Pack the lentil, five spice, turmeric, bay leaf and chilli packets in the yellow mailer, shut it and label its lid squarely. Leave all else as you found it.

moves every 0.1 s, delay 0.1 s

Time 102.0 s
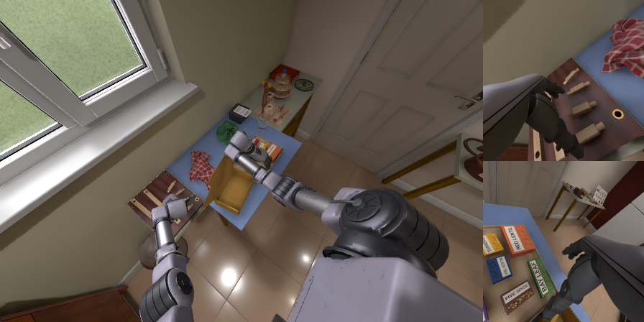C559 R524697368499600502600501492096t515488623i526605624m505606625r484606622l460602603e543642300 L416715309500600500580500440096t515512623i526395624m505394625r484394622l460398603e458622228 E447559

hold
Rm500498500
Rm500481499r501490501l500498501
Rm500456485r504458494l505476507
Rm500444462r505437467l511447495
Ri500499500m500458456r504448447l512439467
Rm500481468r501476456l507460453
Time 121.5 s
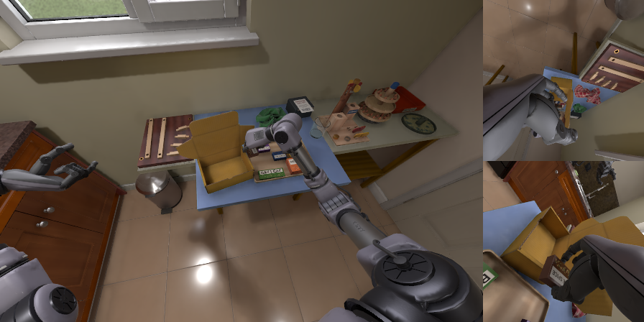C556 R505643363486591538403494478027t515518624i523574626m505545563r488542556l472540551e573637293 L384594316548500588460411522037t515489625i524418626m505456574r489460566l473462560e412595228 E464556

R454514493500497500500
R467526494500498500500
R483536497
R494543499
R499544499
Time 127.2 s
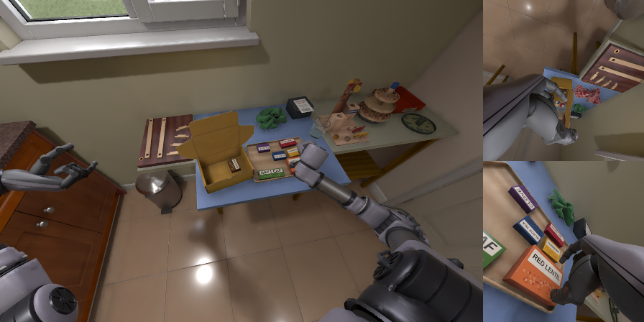C556 R575658360538592508489496599034t514512624i523580626m505543574r489540566l473538560e616628274 L384595316548500588460411522037t515489625i524418626m505456574r489460566l473462560e411595228 E464556

R500501500t501493500i501507500
R500502500t501490500i501510500
R500504500t500489500i501511500
R500504500t500490500i501509500
R500504500
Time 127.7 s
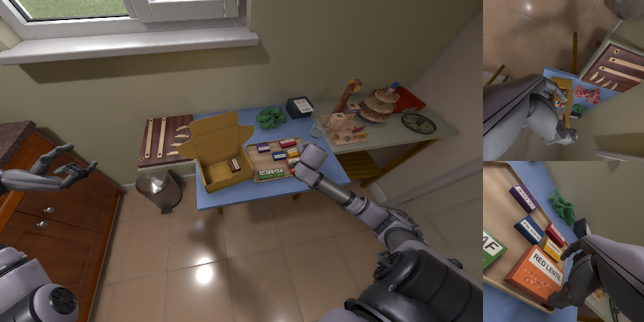C556 R575659360538592508489496599051t515501624i525592626m505543574r489540566l473538560e615629273 L384595316548500588460411522037t515489625i524418626m505456574r489460566l473462560e411595228 E464556

R500504500
R500504500i500501500
R500503500
R500504500
R500504500
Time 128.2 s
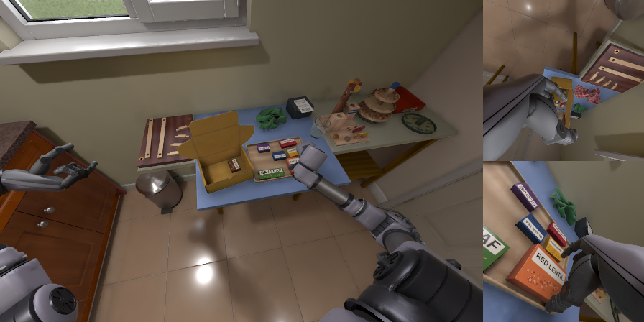C556 R575661360538592508489496599058t515497624i525596626m505543574r489540566l473538560e614630272 L384595316548500588460411522037t515489625i524418626m505456574r489460566l473462560e411595228 E464556

R499504500
R500504500
R500504500
R500505500
R500506500
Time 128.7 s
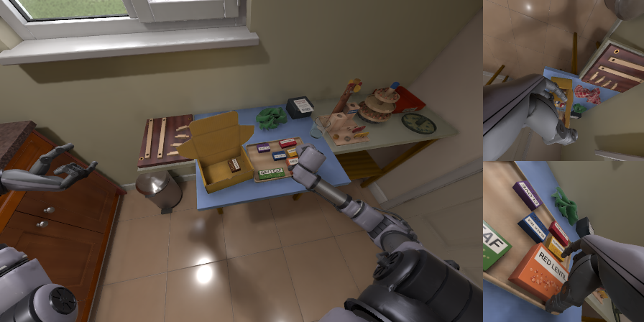C556 R575663360538592508489496599058t515497624i525596626m505543574r489540566l473538560e613632271 L384595316548500588460411522037t515489625i524418626m505456574r489460566l473462560e411595228 E464556

R500509500
R500511500
R500510500
R500508500
R500505500
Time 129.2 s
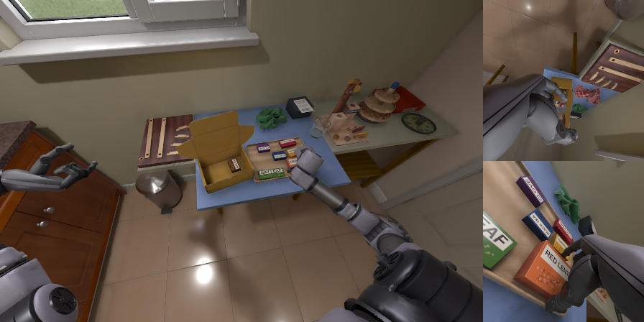C556 R575667360538592508489496599058t515497624i525596626m505543574r489540566l473538560e611635269 L384594316548500588460411522037t515489625i524418626m505456574r489460566l473462560e411595228 E464556

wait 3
Rt500503500i500497500
Rt500505500i500495500
hold
Rt500504500i500501500
Ri500498500
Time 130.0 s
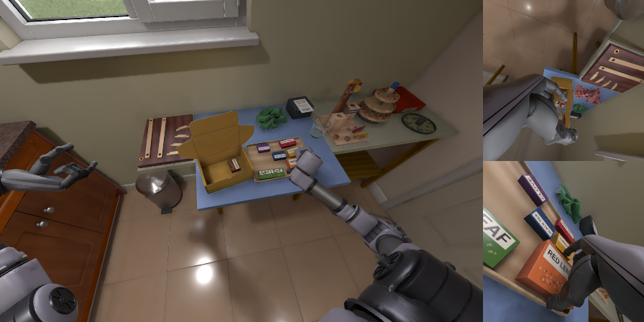C556 R575668360538592508489496599052t515501624i525594626m505543574r489540566l473538560e610635269 L384595316548500588460411522037t515489625i524418626m505456574r489460566l473462560e411595228 E464556

Rt500509501i499490501m500500498r500500498l500500499
Rt501515500i499483500m500500497r500500497l500500497
Rt501518500i499482500m500500497
Rt501519500i499482500m500500497r500500497
Rm500500497r500500497l500500498
Rm500500497l500500498
Rm500500497r500500497l500500498
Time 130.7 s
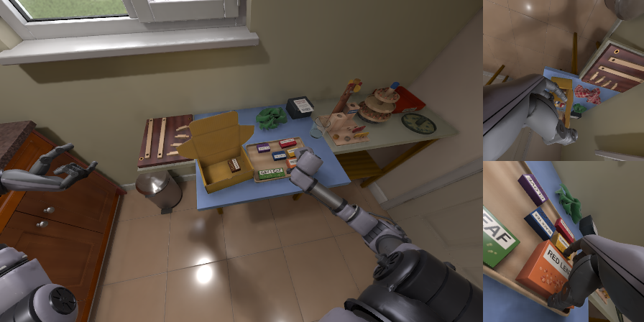C556 R575668360538592508489496599049t514503625i524591626m505543569r489540561l473538555e610635269 L384595316548500588460411522037t515489625i524418626m505456574r489460566l473462560e411595228 E464556

R500498500m500500497l500500498
R500495500m500500497r500501497l500501498
R500488500
R500477501t503518500m500501497r500501498l500501498
R493469500500497499500
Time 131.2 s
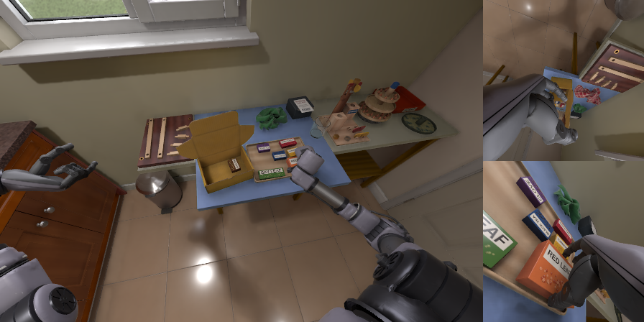C556 R575664360538592508489496599049t514503625i524591626m505544565r488541557l473539553e613632271 L384594316548500587460411522037t515489625i524418626m505456574r489460566l473462560e411595228 E464556

R482466498499492498500
R468470495499486498500m500501499r500502499l500501499
R456475493500480500500
R450479492500476502500
R448480492501475502500
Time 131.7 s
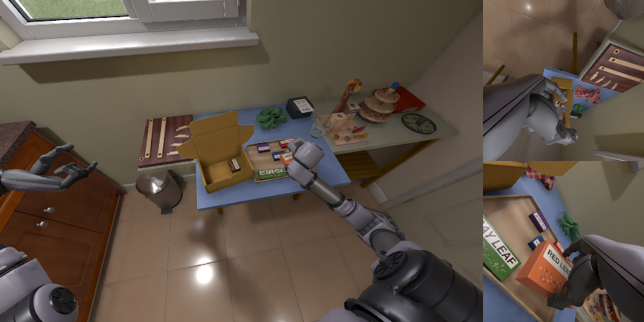C556 R558649358536592518463497593050t515503625i524591626m505545563r488543556l472540551e603637274 L384594316548500588460411522037t515489625i524418626m505456574r489460566l473462560e411595228 E464556

R448481493501476502500
R447483493501476502500
R447484494500476502500
R448486494500477502500
R446487495500476501500
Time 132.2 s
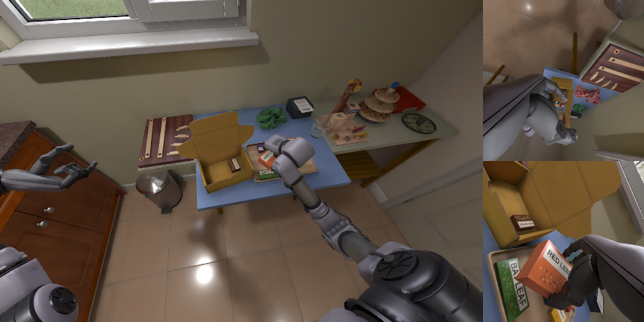C556 R530641355522592531427494569050t515503625i524591626m505545563r488543556l472540551e576647274 L384595316548500588460411522037t515489625i524418626m505456574r489460566l473462560e411595228 E464556

R446489495500476500500
R446491495499477500500
R447492494499477500500
R447494493499476500500
R447496492500475500500
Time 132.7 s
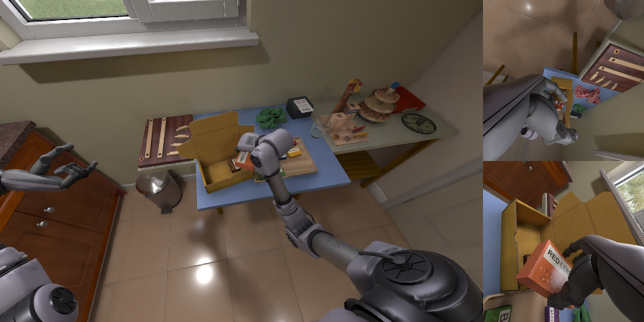C556 R502637352508593537405495532050t515503625i524591626m505545563r488543556l472540551e547646276 L384595316548500588460411522037t515489625i524418626m505456574r489460566l473462560e411595228 E464556

R447499493500474499500
R448503494500472499500
R453512496500472500500
R459523499501473500500
R471534502501479500500
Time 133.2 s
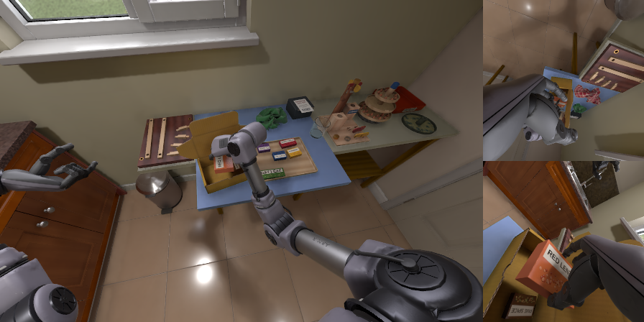C556 R476641349491592537401497484050t515503625i524591626m505545563r488543556l472540551e532640278 L384595316548500588460411522037t515489625i524418626m505456574r489460566l473462560e411595228 E464556

R484541502500487501500
R495546502500494501500
R500548501
R501541500
R501530500
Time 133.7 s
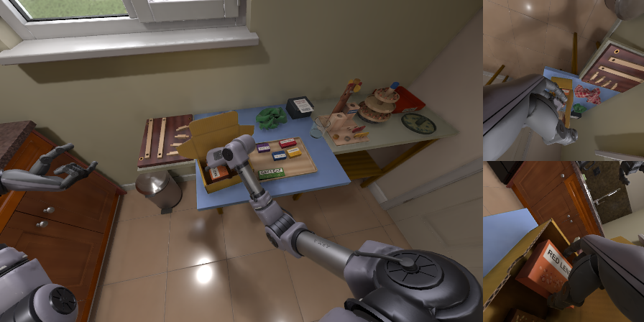C556 R471663349486592536404496472050t515503625i524591626m505545563r488543556l472540551e535643275 L384595316548500588460411522037t515489625i524418626m505456574r489460566l473462560e411595228 E464556

R501518501
R501511500
R501505500
hold
hold
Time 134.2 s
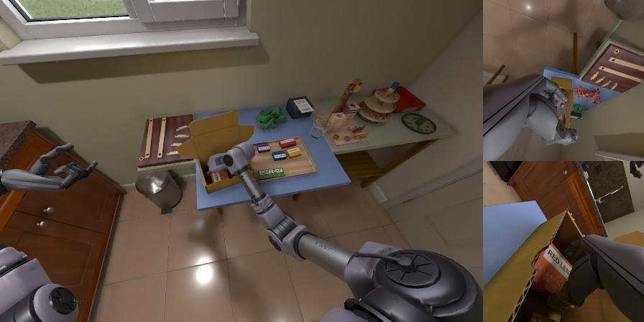C556 R471669349486592536404496472050t515503625i525591626m505545563r488543556l472540551e536644273 L384595316548500588460411522037t515489625i524418626m505456574r489460566l473462560e411595228 E464556

R500501500t500509500i499491500
Rt500499500i500499500
Ri500501500
hold
Rt501500500i500501500
Rt500499500
Rt500498500i500502500
Rt500497500i500502500
Rt500498500m500500501
Rm500499505r500498505l500499504
Rt500499500m500499506r500497506
Rm500500506r500498507l500499505
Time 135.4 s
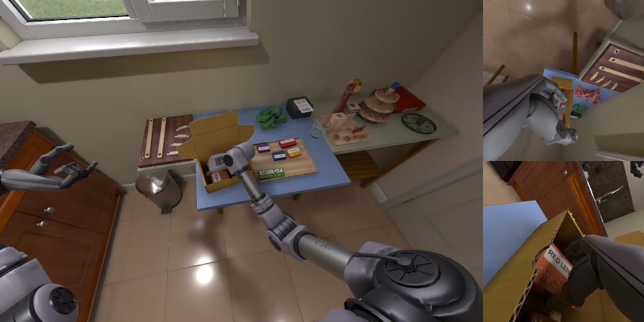C556 R471669349486592536404496472057t515498624i525595626m505544567r488541560l473539554e536644273 L384595316548500588460411522037t515489625i524418626m505456574r489460566l473462560e411595228 E464556

R500498500m500500506r500499506l500499504
R500494500m500499505l500499504
R500485500m500499504
R500471500r500500501
R502460501
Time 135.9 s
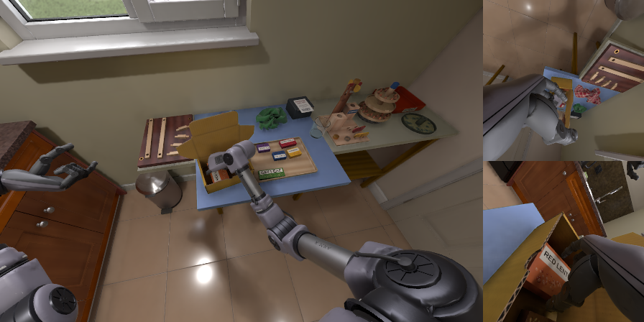C556 R471661349486592536404496472057t515497624i525595626m505543574r489540566l473538559e535643274 L384595316548500588460411522037t515489625i524418626m505456574r489460566l473462560e411595228 E464556

R506453503500501500500
R518457506500506500500
R532470510500514500500
R544486512500520500500
R550497514500523499500
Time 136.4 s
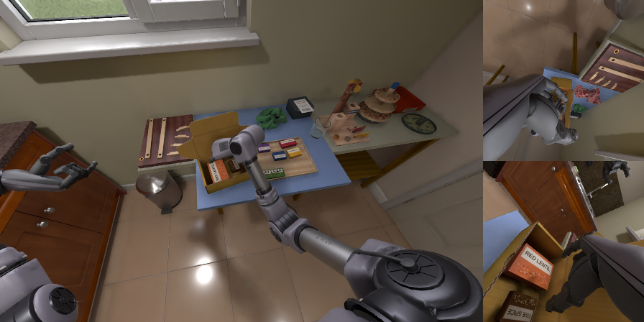C556 R486645354494592539400496493057t515497624i525595626m505543574r489540566l473538559e541643279 L384595316548500587460411522037t515489625i524418626m505456574r489460566l473462560e411595228 E464556

R552503516501524499500
R552504516501523500500
R552504516501523500500
R552503516501523500500
R552503517501523500500
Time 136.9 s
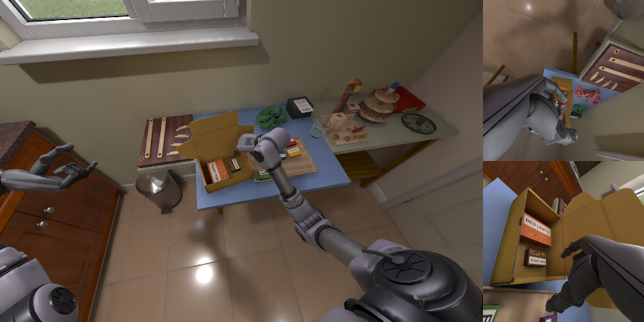C556 R511647362509592539405496531057t515497624i525595626m505543574r489540566l473538559e565646280 L384595316548500587460411522037t515489625i524418626m505456574r489460566l473462560e411595228 E464556

R552503517501523500500
R553504517501524499500
R552504516500523499500
R552504516500523500500
R554503517501524500500
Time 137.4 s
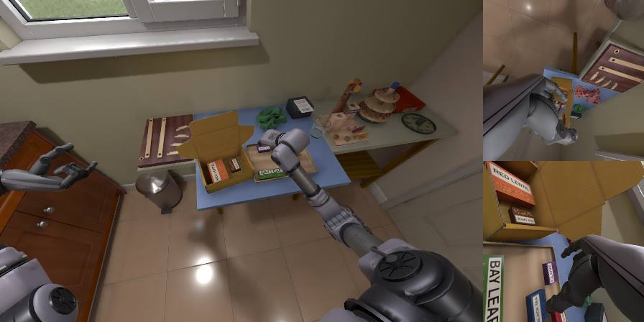C556 R539648370524591533426496567057t515497624i525595626m505543574r489540566l473538559e590640282 L384594316548500588460411522037t515489625i524418626m505456574r489460566l473462560e411595228 E464556

R553504517501524499500
R551504517501523499500
R549509516501524500500
R544517515501525500500
R534524511501524499500
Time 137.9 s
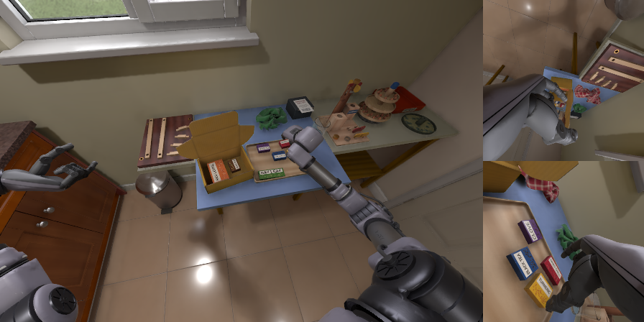C556 R566653378536591520461495592057t515497624i525595626m505543574r489540566l473538559e604632283 L384595316548500587460411522037t515489625i524418626m505456574r489460566l473462560e411595228 E464556

R518525507501519499500
R507520503500513500500
R501511501500506500500
R500503500
hold
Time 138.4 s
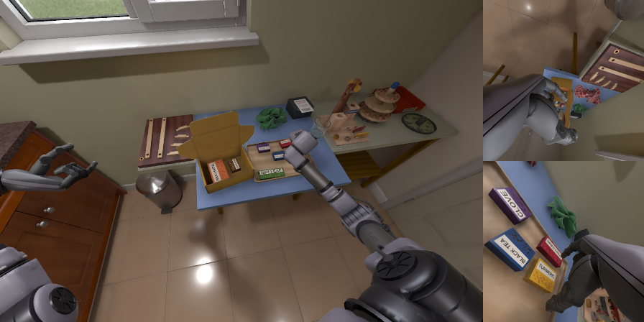C556 R571661380540591513480495598057t515497624i525595626m505543574r489540566l473538559e597636282 L384595316548500588460411522037t515489625i524418626m505456574r489460566l473462560e411595228 E464556

hold
hold
hold
R499500500
hold
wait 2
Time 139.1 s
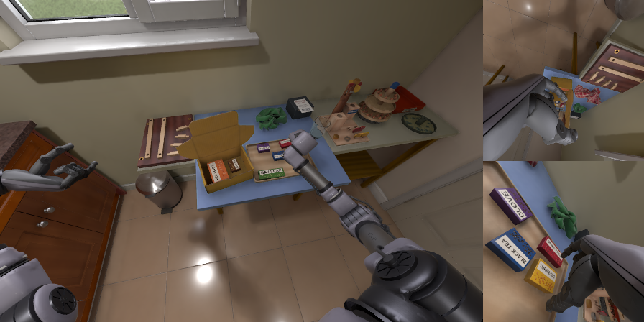C556 R571661380540591513480495598057t515497624i525595626m505543574r489540566l473538559e597636282 L384595316548500588460411522037t515489625i524418626m505456574r489460566l473462560e411595228 E464556

Rt501502500i500498500
R500501500t500505500i499495500
R500503500t500508500i499492500
R500504500t500510500i499490500
R500504500t500503500i500499500
R500504500t500506500i499495500
R500505500t500501500i500499500
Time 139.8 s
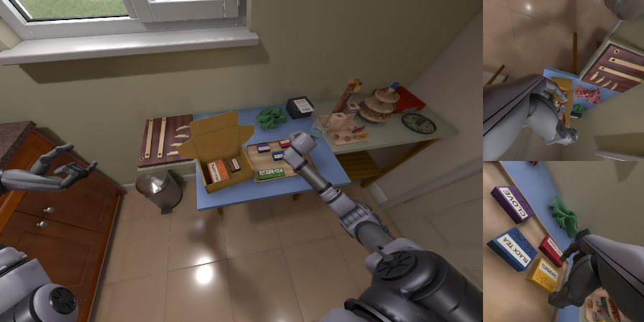C556 R571663380540591513480495598044t515507624i524587626m505543574r489540566l473538559e597637281 L384595316548500588460411522037t515489625i524418626m505456574r489460566l473462560e411595228 E464556

R500505500t500504500i500495500
R499504500t500503500i500497500
R499504501i500497500
R500504501500499500500t500501500i500498500
R500505500t500507500i499491499m500500498r500500499l500500499
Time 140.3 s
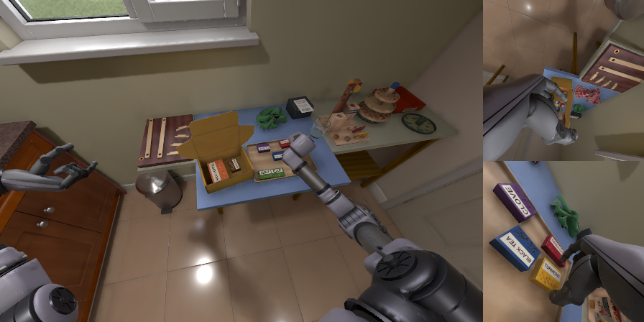C556 R571665380540591513480495598036t515511624i524581626m505543574r489540566l473538559e596638281 L384594316548500588460411522037t515489625i524418626m505456574r489460566l473462560e411595228 E464556

R500506500t500501500i500499500m500500501r500500501l500500501
R500508500t500504500i500496500m500501500r500500499l500499500
R500510500t500497500i500505500m500500501r500500501l500500501
R500511500t500498500
R500510500
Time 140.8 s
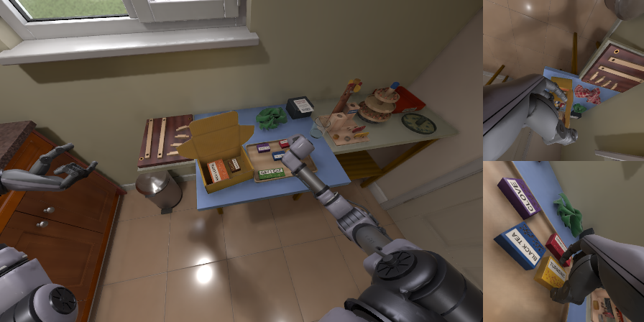C556 R571669380540591513479495598034t515513625i523580625m505544574r489540566l473537560e595639279 L384595316548500588460411522037t515489625i524418626m505456574r489460566l473462560e411595228 E464556

R500508500
hold
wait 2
Rt500504500i500497500
Rt500505500i499495500
Rt500505500
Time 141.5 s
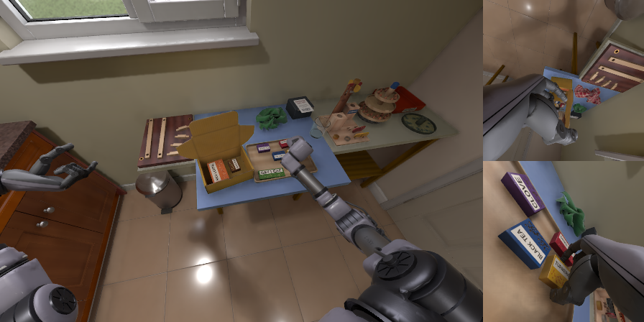C556 R571671380540591513479495598033t515514625i523580625m505544574r489540566l473538560e594640279 L384595316548500588460411522037t515489625i524418626m505456574r489460566l473462560e411595228 E464556

Rt500504500i500496500
Rt500503500i499495500
Rt500501500i500498500
Rt501506499i500494499m500500498r500500498l500500498
Rt501512498i499490498m500500497r500500497
Rt501513498i499489498m500500497l500500497
Rt501514498i499487498m500500497r500500497
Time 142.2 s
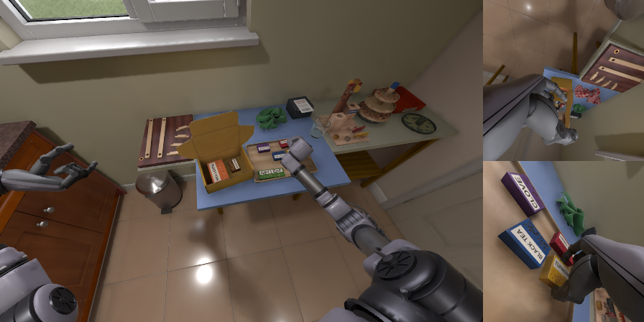C556 R571671380540591513479495598027t515518624i523575625m505544572r489540564l473538558e594640279 L384595316548500588460411522037t515489625i524418626m505456574r489460566l473462560e411595228 E464556

Rm500500497r500500497l500500498
Ri499487498m500500497l500500498
R500499500m500500497r500500497l500500498
R500496500
R500488500t503513498m500500497r500501497l500501498
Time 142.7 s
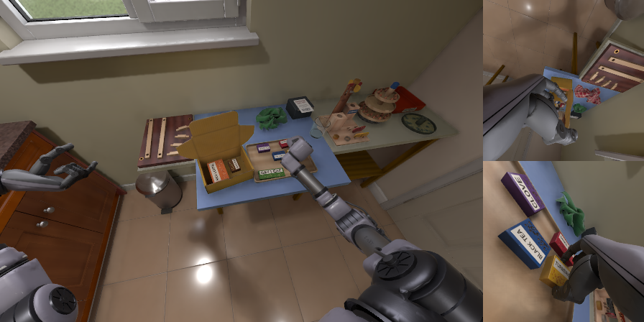C556 R571671380540591513479495598026t514518624i523575626m505544567r489540560l473538555e594640279 L384595316548500588460411522037t515489625i524418626m505456574r489460566l473462560e411595228 E464556

R500478500
R499468500500497500500m500500497r500501498l500501498
R499459500500491500500
R495457498500484500500m500501498r500501498l500501498
R489459495500478500500
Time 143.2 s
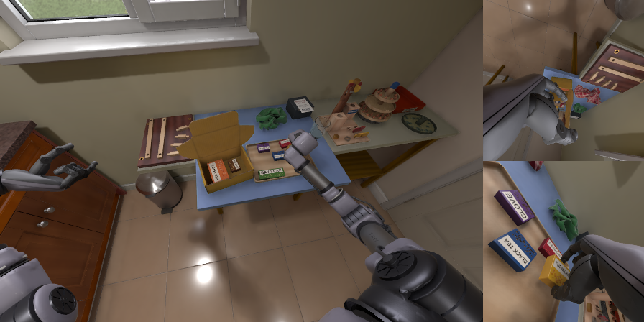C556 R570654380538591519468494594026t515518624i523575626m505544563r488541557l473539552e604631283 L384594316548500587460411522037t515489625i524418626m505456574r489460566l473462560e411595228 E464556

R477468491499474500500
R466478488499473500500
R456488486499473500500
R450495484500473501500
R448499484500474501500
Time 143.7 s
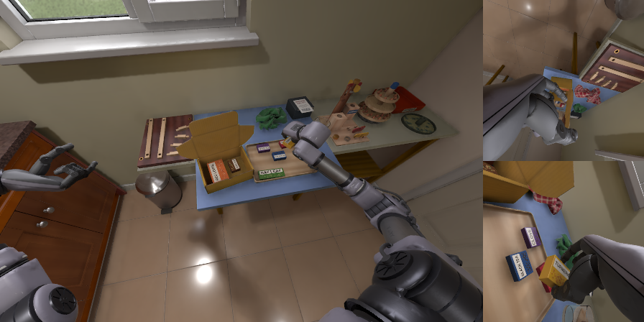C556 R554644375528590532432495573027t515518624i523575626m505545563r488542556l472540551e608627285 L384595316548500587460411522037t515489625i524418626m505456574r489460566l473462560e411595228 E464556

R450500484500475501500
R448500485500474501500
R450500485500475500500
R449500486500476500500
R449500486499476500500
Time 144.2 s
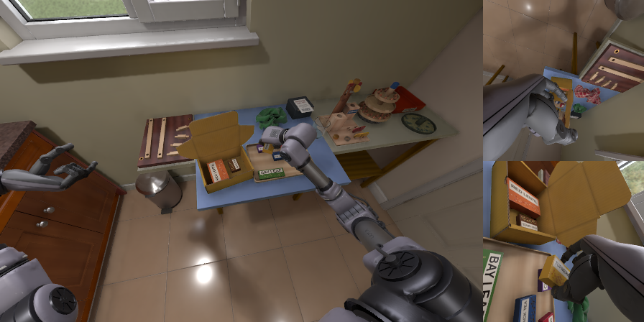C556 R527643367511590542406495535027t515518624i523575626m505545563r488542556l472540551e586639285 L384595316548500588460411522037t515489625i524418626m505456574r489460566l473462560e411595228 E464556

R449500488499476500500
R448499489500474500500
R450501491500474500500
R454504493500475500500
R463513495500480501500
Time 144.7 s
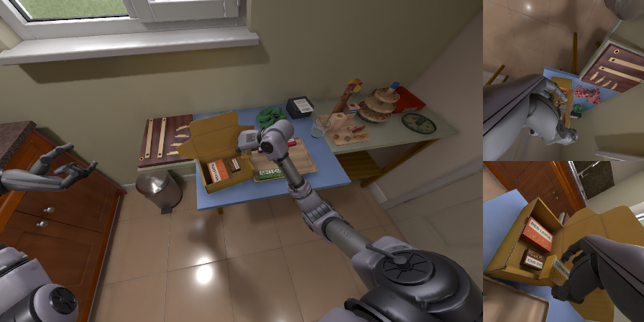C556 R500644361492591542401495491027t515518624i523575626m505545563r488542556l472540551e561641288 L384594316548500588460411522037t515489625i524418626m505456574r489460566l473462560e411595228 E464556

R475526497499487501500
R486537498499493500500
R495541499
R499537499
R501528500
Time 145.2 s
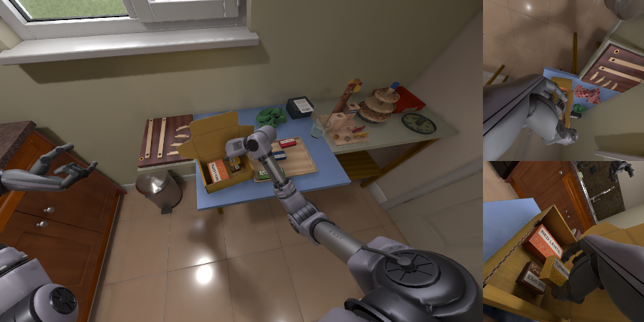C556 R490660360485591539404495474027t515518624i523575626m505545563r488542556l472540551e555643283 L384594316548500588460411522037t515489625i524418626m505456574r489460566l473462560e411595228 E464556

R501517500
R500510500
R500505500
hold
hold
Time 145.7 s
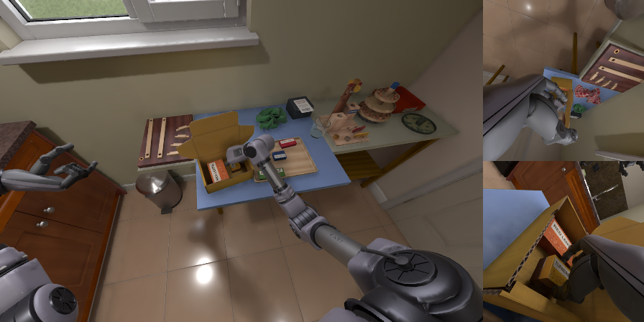C556 R490667360485591539404495474027t515518624i523575626m505545563r488542556l472540551e556644282 L384595316548500588460411522037t515489625i524418626m505456574r489460566l473462560e411595228 E464556

Rt501507499i500493499
Rt500499500i500499500
Ri500501500
hold
Rt500499500i500501500
Ri500501500
Rt500496500i500504500
Ri500504500
Ri500502500m500500502r500499502l500499501
Rm500499506r500499505l500499504
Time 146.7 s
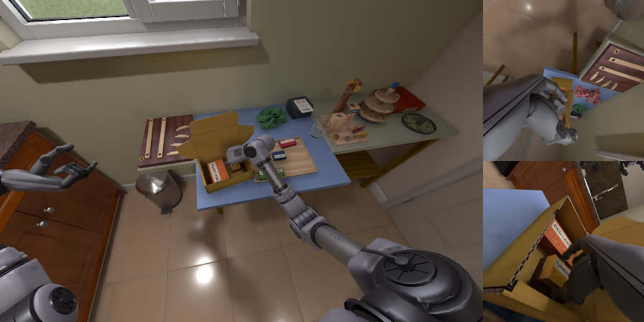C556 R490667360485591539404495474034t514513624i523580626m505545563r488542556l472540551e556644282 L384595316548500588460411522037t515489625i524418626m505456574r489460566l473462560e411595228 E464556

Rr500499505
Rt501500500m500500506r500499506l500499505
R500498500m500500506r500499505l500499505
R500494500r500499504
R500484500r500500503
